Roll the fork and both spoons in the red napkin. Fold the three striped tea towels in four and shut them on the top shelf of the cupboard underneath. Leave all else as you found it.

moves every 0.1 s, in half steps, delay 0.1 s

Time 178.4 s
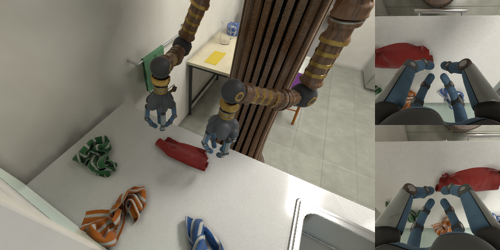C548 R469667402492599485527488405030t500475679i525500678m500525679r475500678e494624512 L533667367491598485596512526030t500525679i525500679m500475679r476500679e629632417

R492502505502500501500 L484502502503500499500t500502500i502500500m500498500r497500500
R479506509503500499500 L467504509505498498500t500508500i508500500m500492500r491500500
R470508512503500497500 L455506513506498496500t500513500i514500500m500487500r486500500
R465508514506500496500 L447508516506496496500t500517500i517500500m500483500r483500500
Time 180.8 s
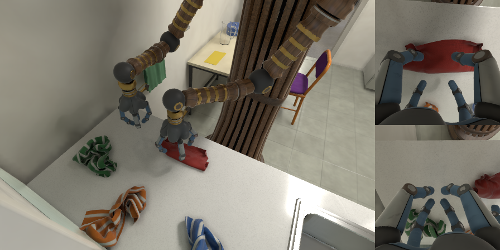C548 R439674413500600500527500404030t500475679i525500678m500525679r475500678e478616510 L489681380501600500594500533100t500560679i559500679m500440679r441500679e582622427

L499522497
L501524498
L503524499
L503522499
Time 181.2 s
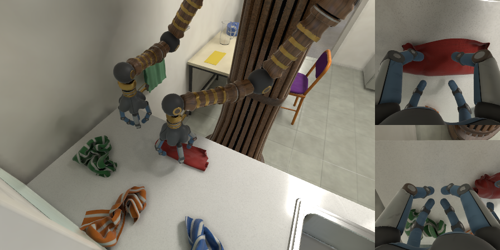C548 R439674413500600500527500404030t500475679i525500678m500525679r475500678e478616510 L489686379501600500594499533100t500560679i559500679m500440679r441500679e582622426

L503518499
L503514499
L503512499
hold
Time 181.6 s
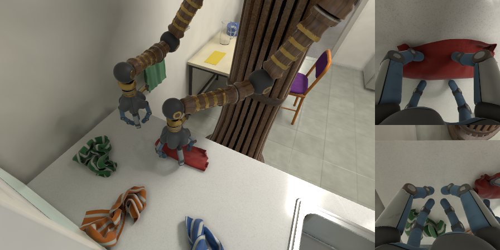C548 R439674413500600500527500404030t500475679i525500678m500525679r475500678e478616510 L489690379501600500594499533100t500560679i559500679m500440679r441500679e582622426

L504500501
hold
hold
hold
